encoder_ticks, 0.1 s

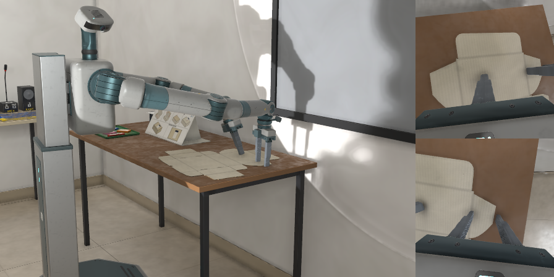R joints 76 9 -76 34 76 -83 23, 809 -146 15, 0 7 -100, 2 -100 -7, 66. L joints 80 17 -95 62 84 -57 50, 805 52 17, 26 -25 -93, 2 -97 26, 0. Torso joints 654. Base. Camera -464 -2239 652, 42 88 -21, 90 -43 0
2913,2148,1187,2437,2911,1099,2310,66,2955,2237,967,2751,3000,1395,2612,0,654,0,0,2048

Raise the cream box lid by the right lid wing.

2914,2129,1188,2421,2908,1101,2312,66,2949,2233,966,2743,2998,1401,2607,0,653,0,0,2048
